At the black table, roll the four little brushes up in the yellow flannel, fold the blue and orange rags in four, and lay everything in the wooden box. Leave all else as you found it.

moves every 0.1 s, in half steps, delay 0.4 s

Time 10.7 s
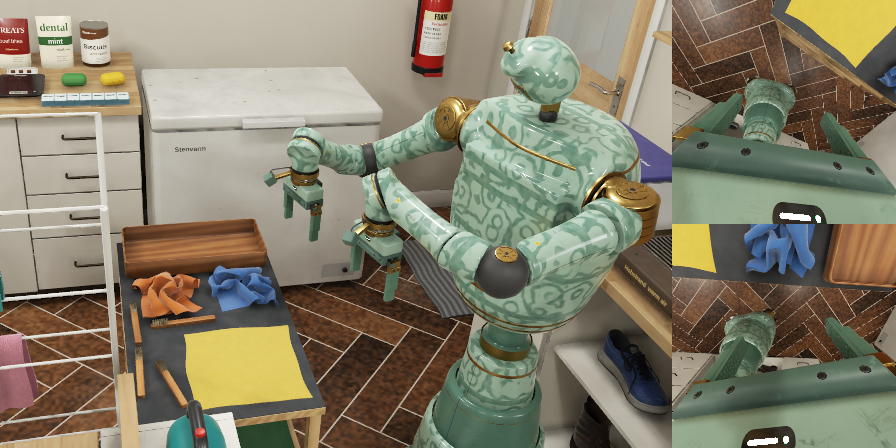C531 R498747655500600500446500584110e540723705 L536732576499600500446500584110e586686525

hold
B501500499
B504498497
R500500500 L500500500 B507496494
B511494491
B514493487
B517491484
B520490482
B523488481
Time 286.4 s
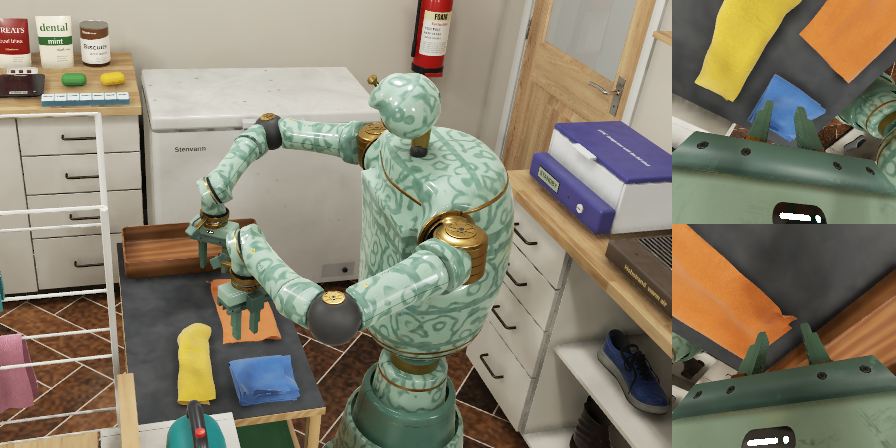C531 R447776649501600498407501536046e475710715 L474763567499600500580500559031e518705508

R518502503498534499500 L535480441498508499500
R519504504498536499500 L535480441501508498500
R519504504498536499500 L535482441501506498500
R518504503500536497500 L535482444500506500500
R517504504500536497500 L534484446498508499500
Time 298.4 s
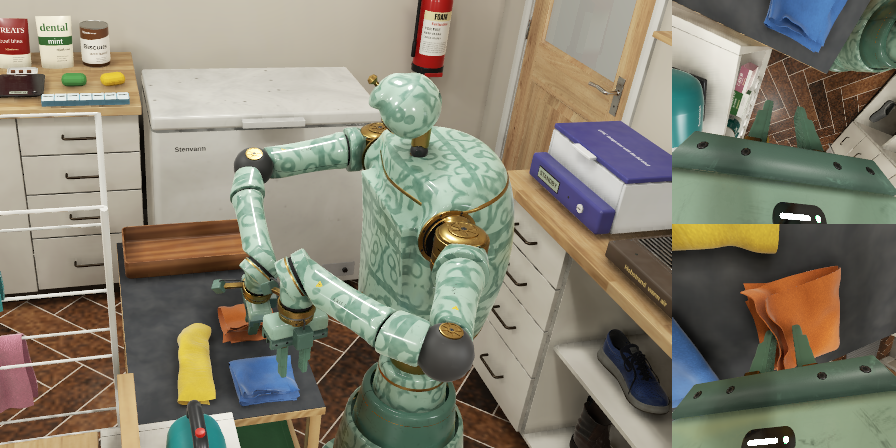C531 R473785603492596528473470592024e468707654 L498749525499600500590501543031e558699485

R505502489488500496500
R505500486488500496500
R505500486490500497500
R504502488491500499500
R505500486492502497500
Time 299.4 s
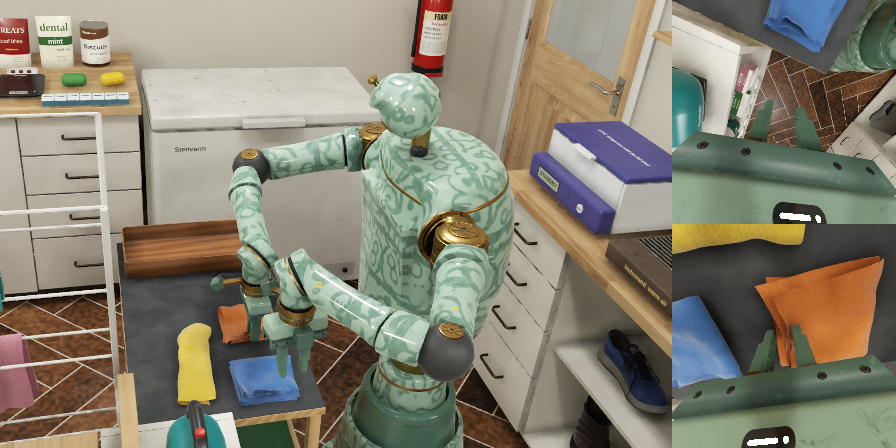C531 R475786598499600504473496596024e467713664 L498749525499600500590501543031e558699485

R505498486496500499500
R504498488496500499500
R503498492
R502498494
R501500498
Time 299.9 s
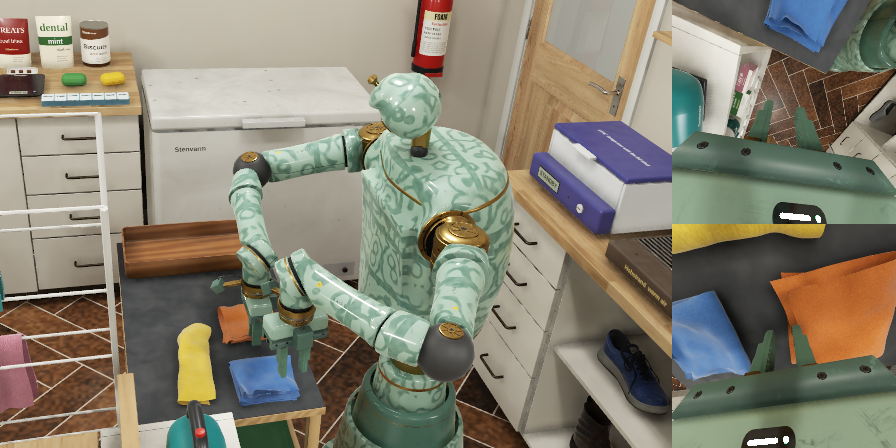C531 R476786593501600498473502596024e467715664 L498749525499600500590501543031e558699485

hold
hold
hold
hold
R501492498500500500512
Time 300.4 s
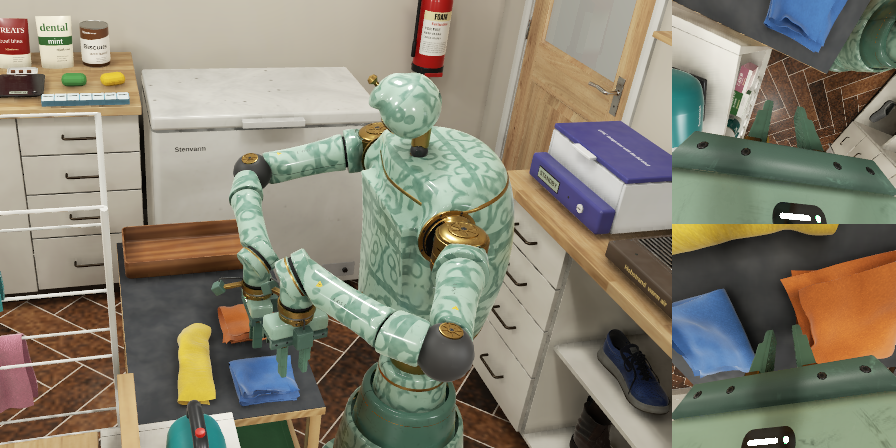C531 R477786591501600496473504596024e467715663 L498749525499600500590501543031e558699485

R502484497497500500500
R501480496
R501478496
R500482493498500499500
R503486490
R503492485498500499500
R505496479
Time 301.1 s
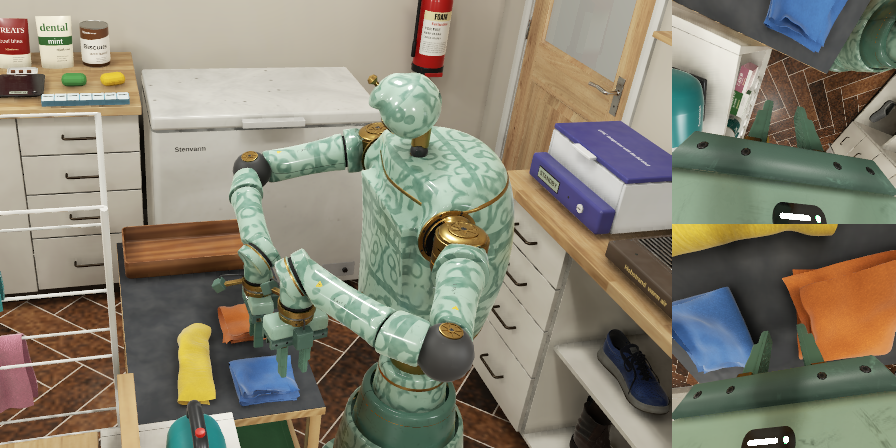C531 R477783591501600495472505596036e467714663 L498749525499600500590501543031e558699485

R508500471497500500500
R510500465496500499500
R509500463496500499500
R508500464496500499500
R509500470
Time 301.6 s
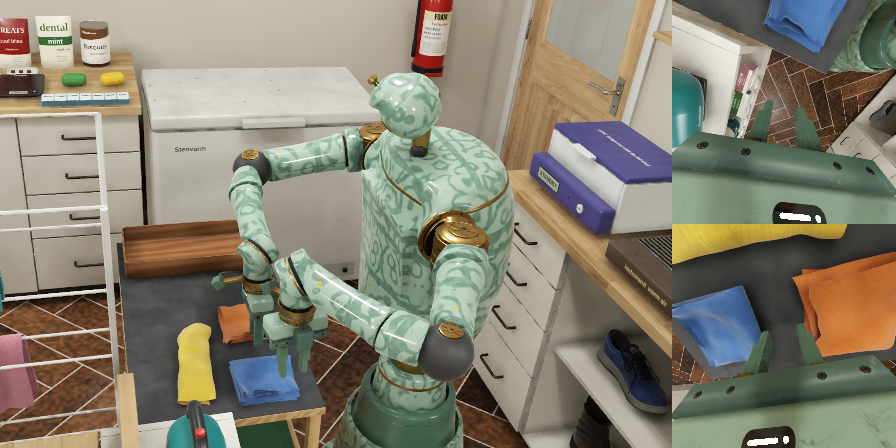C531 R477780587502600494472506596036e467713660 L498749525499600500590501543031e558699485

R507500476
R504504483498500499500
R505508489
R502514494497500500500
R502516497
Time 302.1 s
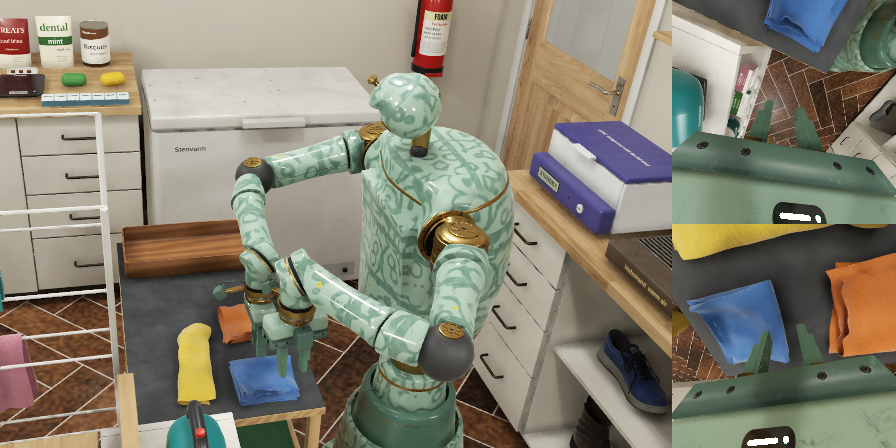C531 R479781578502600491473509596036e470714653 L498749525499600500590501543031e558699485

R500514500
R500512500
R502512501
R502512501
R500510500
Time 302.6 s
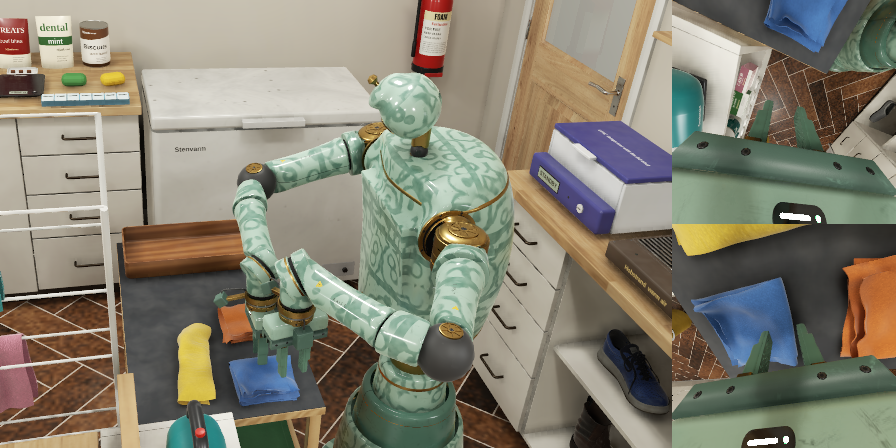C531 R480784575503599490472511596036e471717651 L498749525499600500590501543031e558699485

R500508500
R502506501
R502506501
hold
hold
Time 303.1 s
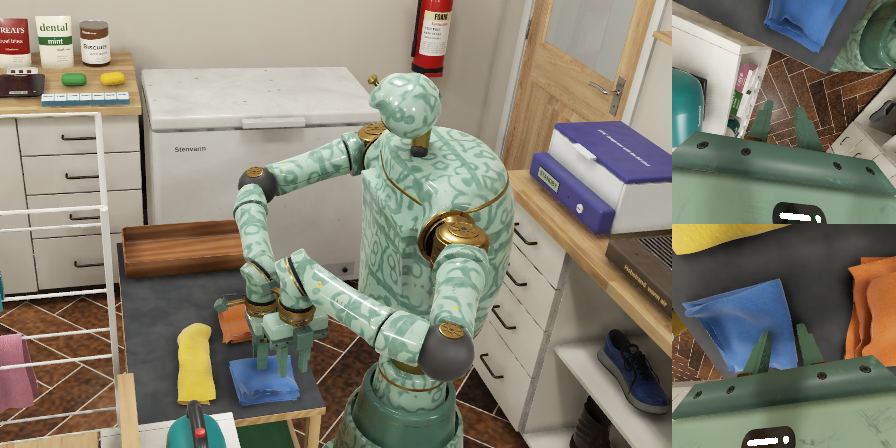C531 R480787575503599490473511596036e472718651 L498749525499600500590501543031e558699485

hold
R501502498498500499493
R502502497
R503502495500500500493
R502502494
R502502494500500500497
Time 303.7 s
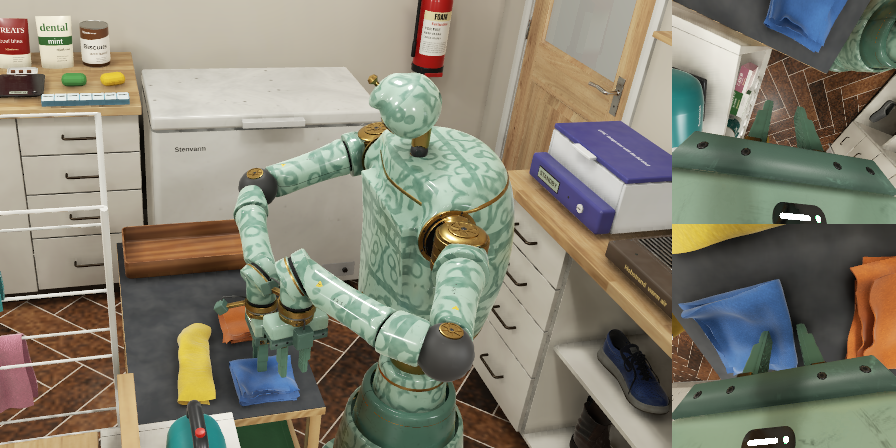C531 R480788575503599490472511596036e472719651 L498749525499600500590501543031e558699485

R502502494
R502502494
hold
R502502497
hold
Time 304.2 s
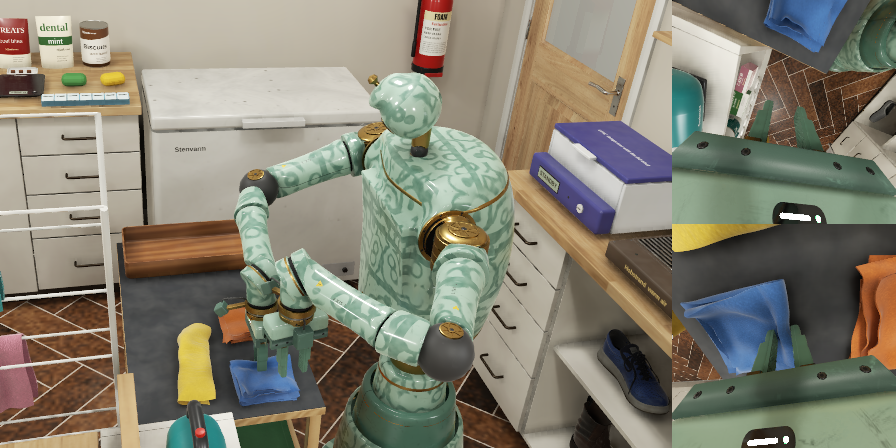C531 R481788574503599490472511596020e472719649 L498749525499600500590501543031e558699485

hold
R502502497498500499493
hold
R501502496497500500494
R502500494
R503502495500500500496
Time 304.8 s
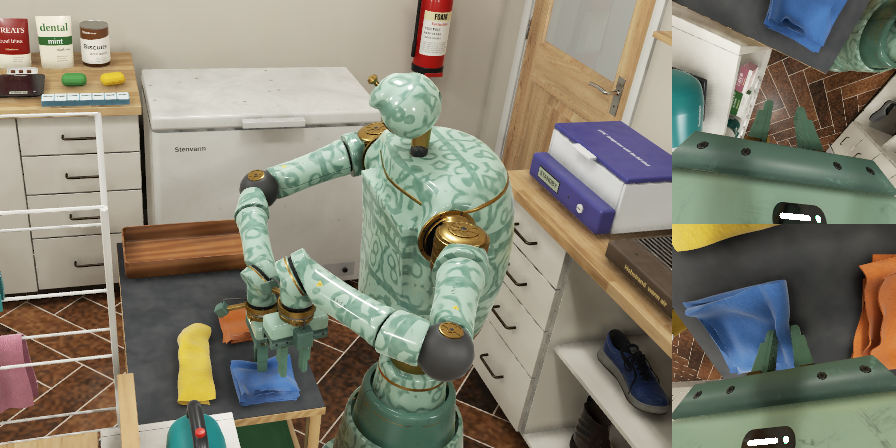C531 R481788573503599490472511596020e473719649 L498749525499600500590501543031e558699485

R503502495498502499500
R503500495498502499496
hold
R502500497
R502500497
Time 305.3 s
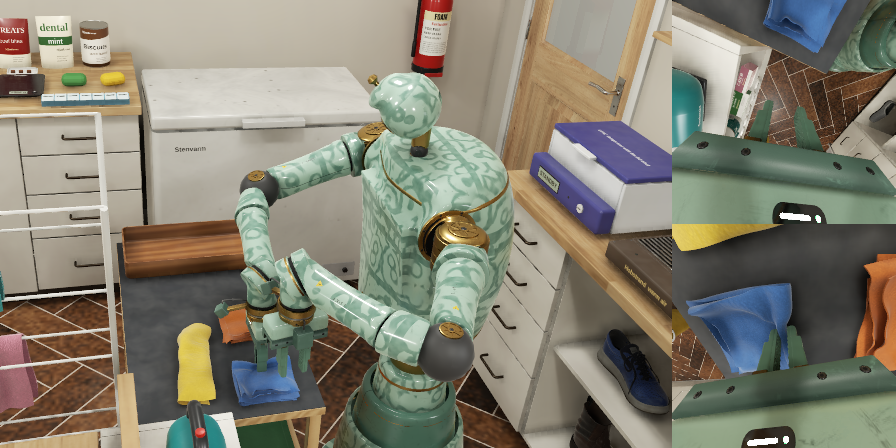C531 R481788572503599489472511595011e473720648 L498749525499600500590501543031e558699485

hold
hold
hold
R501498498
R501494498
R501490498
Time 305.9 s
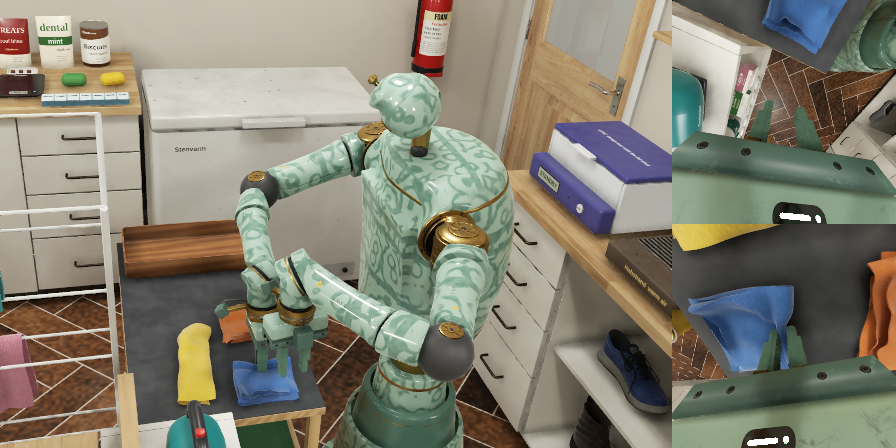C531 R481788571503599488473512596011e473720648 L498749525499600500590501543031e558699485

R502488501
R502484501
R499480502
R500476500
R500472500502500501500
R500468500
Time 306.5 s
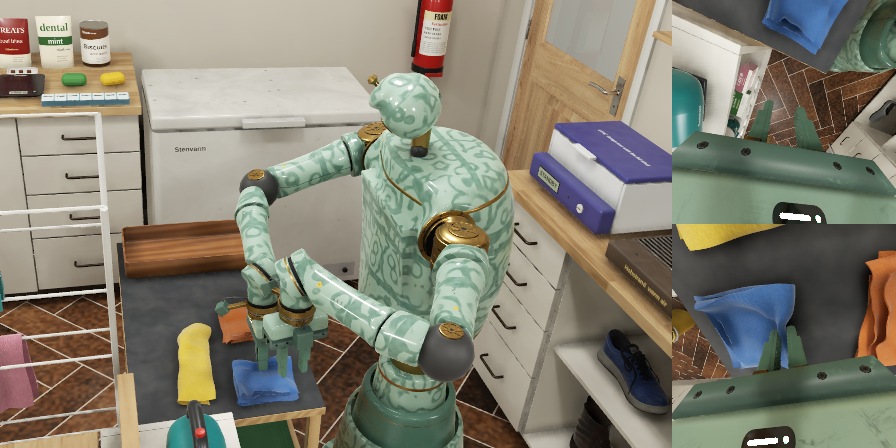C531 R481785571503599488473512596010e472718648 L498749525499600500590501543031e558699485

R502468501503500500500e498486496
R500470503504498501500
R500474500
R500478500502500501500
R502482501
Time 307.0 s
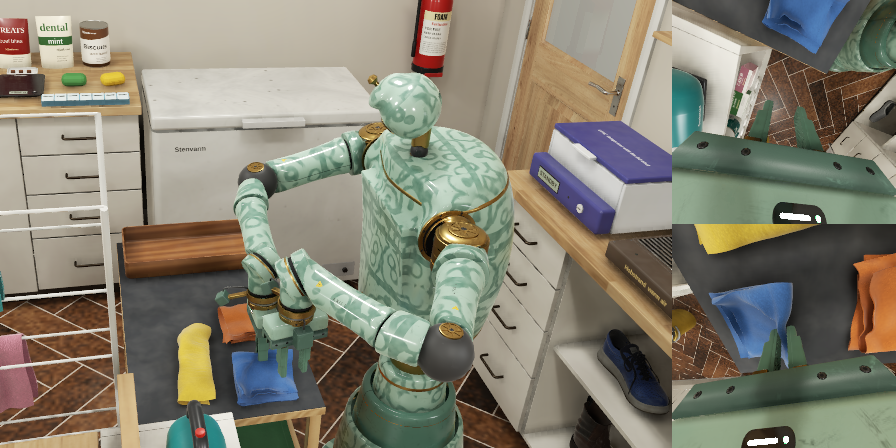C531 R481779571503599489473512596010e472714648 L498749525499600500590501543031e558699485

R502490501
hold
hold
hold
hold
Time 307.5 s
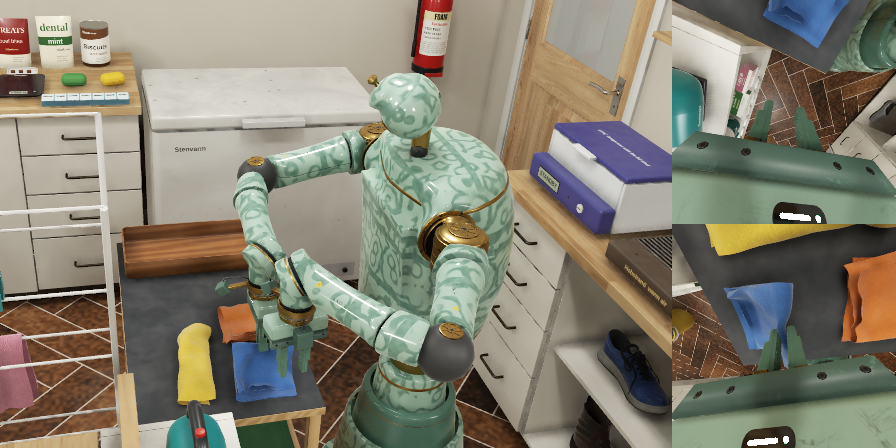C531 R481773571502600491473510596010e471710647 L498749525499600500590501543031e558699485

hold
R500488503502500501500
R500476503
R499466504503498500500
R499460504504498501500
R499456504504498501500
R499454504
R498456506502496501500
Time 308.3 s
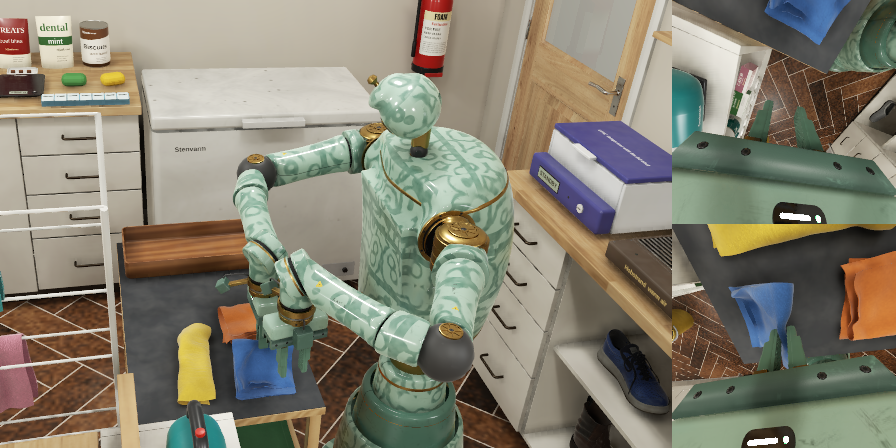C531 R481770571502600491472509596010e471708647 L498749525499600500590501543031e558699485

R497458508503496502500
R499464509504496501500
R499468509504496501500
R497474515502494501500
R495478524502490501500
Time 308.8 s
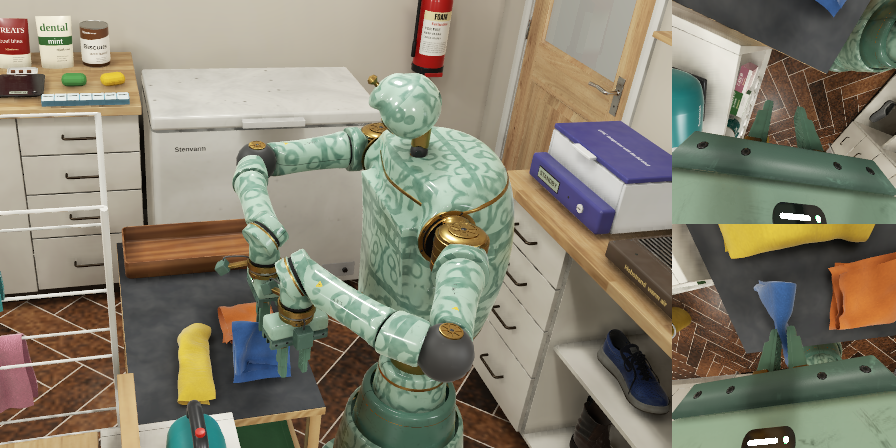C531 R481759573502600494470506595010e470700647 L498749525499600500590501543031e558699485

R493478534502486501500
R491478543503484500500
R487482552503480500500
R487482560504476501500e485502556
R485482566503474502500e486502561
